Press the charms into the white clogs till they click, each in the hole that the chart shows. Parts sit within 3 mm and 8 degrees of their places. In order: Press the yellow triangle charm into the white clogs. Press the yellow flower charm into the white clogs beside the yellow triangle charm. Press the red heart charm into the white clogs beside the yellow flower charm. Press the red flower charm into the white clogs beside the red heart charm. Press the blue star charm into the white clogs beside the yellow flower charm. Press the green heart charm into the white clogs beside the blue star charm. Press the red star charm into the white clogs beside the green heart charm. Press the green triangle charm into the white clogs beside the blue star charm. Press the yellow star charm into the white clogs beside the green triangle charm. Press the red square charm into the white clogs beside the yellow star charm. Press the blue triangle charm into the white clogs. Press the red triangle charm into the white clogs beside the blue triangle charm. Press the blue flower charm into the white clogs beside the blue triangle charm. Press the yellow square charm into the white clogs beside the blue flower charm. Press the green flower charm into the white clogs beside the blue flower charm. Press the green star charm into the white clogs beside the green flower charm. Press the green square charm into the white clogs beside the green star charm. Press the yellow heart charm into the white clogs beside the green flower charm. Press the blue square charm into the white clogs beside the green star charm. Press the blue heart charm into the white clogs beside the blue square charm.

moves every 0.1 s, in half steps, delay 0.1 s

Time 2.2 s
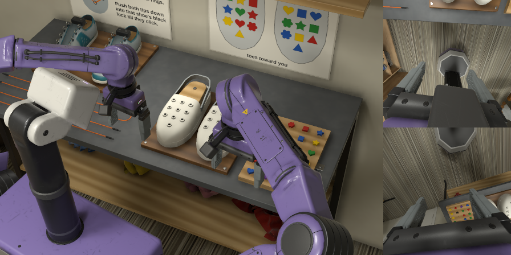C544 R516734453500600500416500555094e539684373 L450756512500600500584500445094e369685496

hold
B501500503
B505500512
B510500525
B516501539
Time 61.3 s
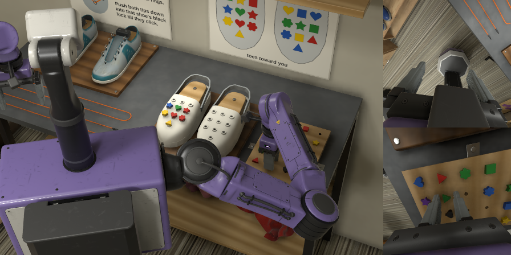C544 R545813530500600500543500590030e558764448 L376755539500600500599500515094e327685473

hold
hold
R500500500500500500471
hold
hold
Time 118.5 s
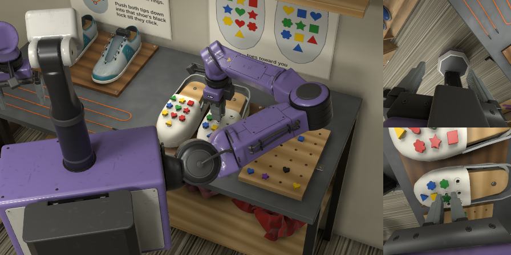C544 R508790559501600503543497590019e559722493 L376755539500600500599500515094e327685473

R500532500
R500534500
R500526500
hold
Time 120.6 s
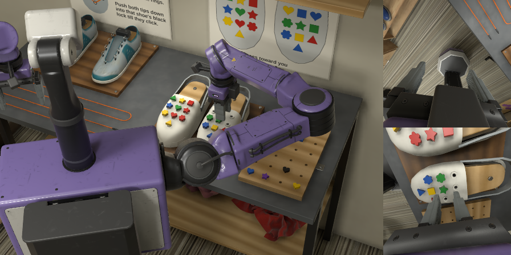C544 R514788559502600503543496590030e561724490 L376756539500600500599500515094e327685473

R642514480493500502500
R629548479
R608580482494500500500e504560453
R578606486e500540466
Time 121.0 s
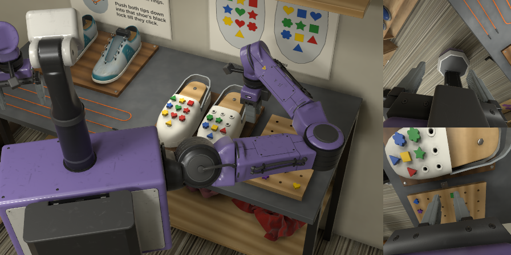C544 R536791556500600501543499590030e565740478 L376755539500600500599500515094e327685473

R552616492e499524483
R528602495e498514496
R513578498
R504544498
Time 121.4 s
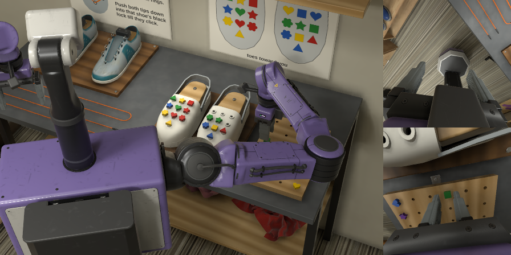C544 R544809555500600500543501590030e565746474 L376755539500600500599500515094e327685473

hold
hold
hold
hold
R499500502500500500471
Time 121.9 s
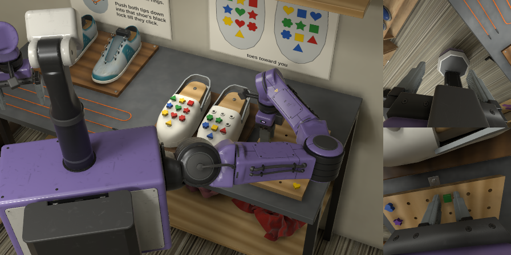C544 R545813555500600500543500590030e565746474 L376755539500600500599500515094e327685473

hold
hold
hold
R501496498
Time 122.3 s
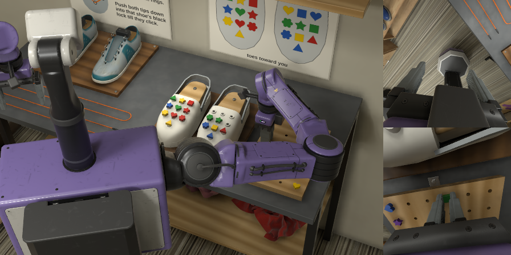C544 R544813555500600500543500590016e565746475 L376755539500600500599500515094e327685473

R501478498
R498454499
R490420502
R477396502
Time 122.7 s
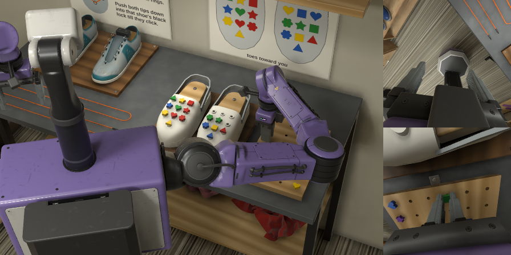C544 R545809555500600500543500590016e565746474 L376755539500600500599500515094e327685473

R458384503
R438390502
R412416504
R390446505
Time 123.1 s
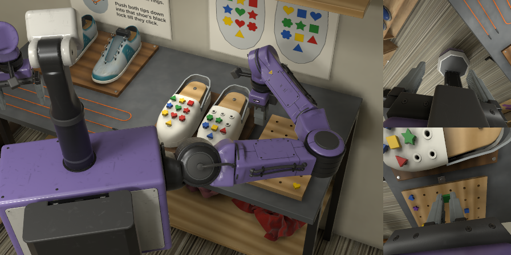C544 R538791555500600500543500590016e565743476 L376755539500600500599500515094e327685473

R380478505
R384500506
R415520503
R449532501
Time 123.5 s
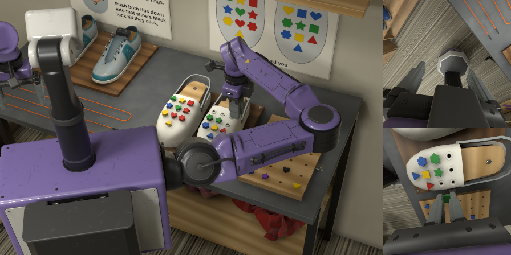C544 R519787556501600499543500590016e564732484 L376756539500600500599500515094e327685473

R479528500
hold
hold
R500502500
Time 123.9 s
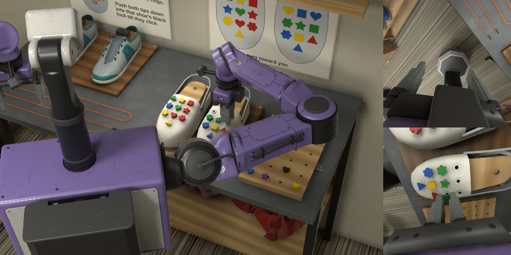C544 R515791556500600500543500590016e562728488 L376755539500600500599500515094e327685473

hold
hold
R500512500
R501522498
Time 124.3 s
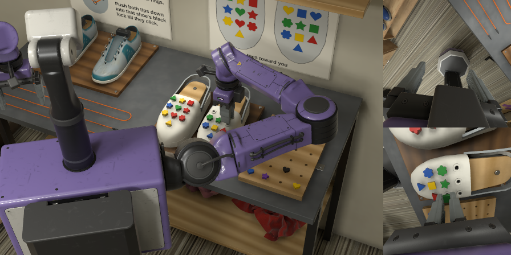C544 R515791556500600500543500590016e563728488 L376755539500600500599500515094e327685473

R501532498
R500534500
R500526500
hold
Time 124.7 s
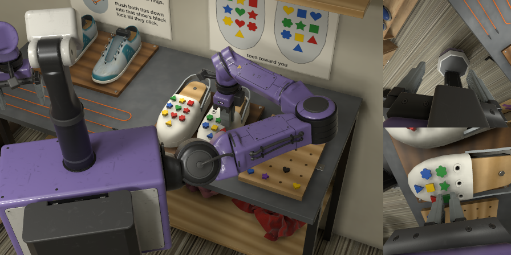C544 R515794556500600500543500590016e562728488 L376755539500600500599500515094e327685473

R500508500
R500496500
R500494500
hold
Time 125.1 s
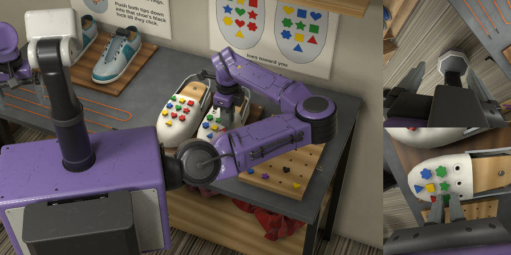C544 R515794556500600500543500590016e562728488 L376756539500600500599500515094e327685473

hold
hold
hold
R498494499500500500514
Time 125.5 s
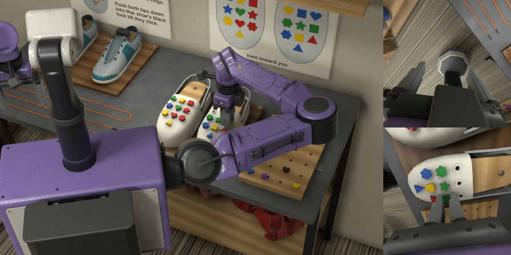C544 R515794556500600500543500590016e562728488 L376755539500600500599500515094e327685473

hold
hold
hold
R501498498
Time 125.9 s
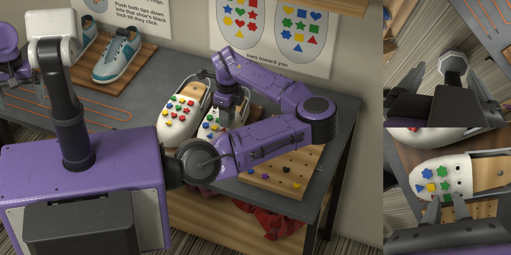C544 R515793556500600500543500590030e563728488 L376755539500600500599500515094e327685473

R505480494
R516462485
R541462456
R568478427
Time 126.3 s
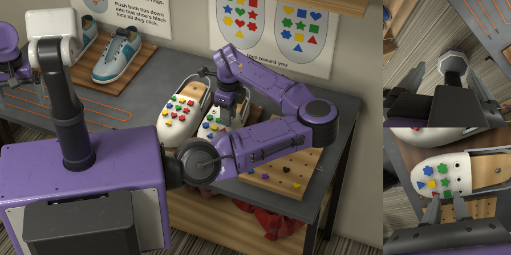C544 R516790555500600500543500590030e563730486 L376756540500600500599500515094e327685473

R588500404
R597516393
R600526390
R600532390
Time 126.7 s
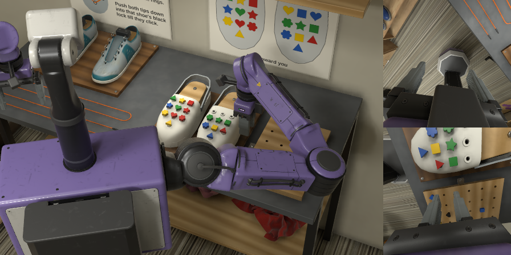C544 R530789541499600501543499590030e565751469 L376755539500600500599500515094e327685473

R600538393
R600542393
R600548396
R595554399
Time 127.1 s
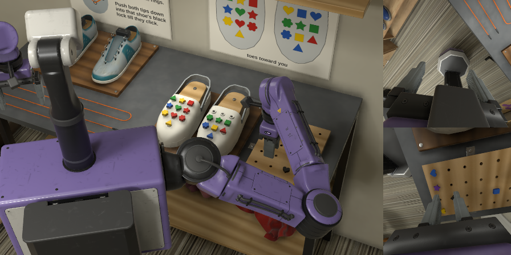C544 R546795524499600501543500590030e560760445 L376755539500600500599500515094e327685473

R580566413
R563578430
R539576457
R521564479e484502478
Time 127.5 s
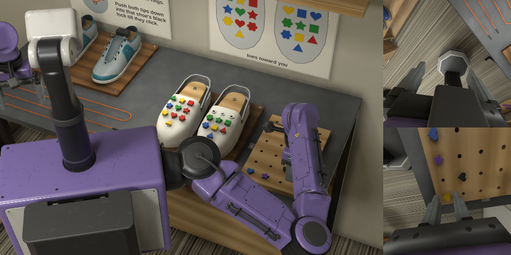C544 R559806510499600500543500590030e551763429 L376755539500600500599500515094e327685473

R508538494e497494492
R501518498
hold
hold
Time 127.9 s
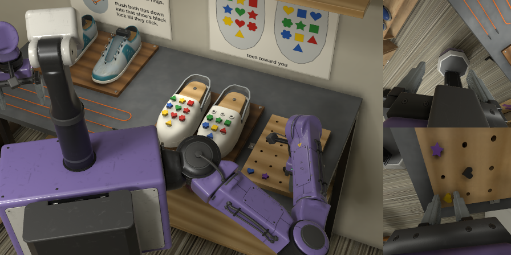C544 R561813509500600500543500590030e549763426 L376755539500600500599500515094e327685473

R500500500
hold
R500500500500500500470
hold
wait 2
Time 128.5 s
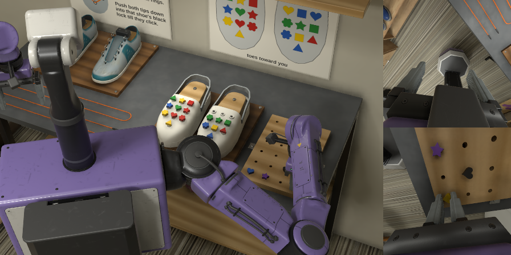C544 R561813509500600500543500590018e549763426 L376755539500600500599500515094e327685473

R500486500
R500462500
R488436514
R466416537
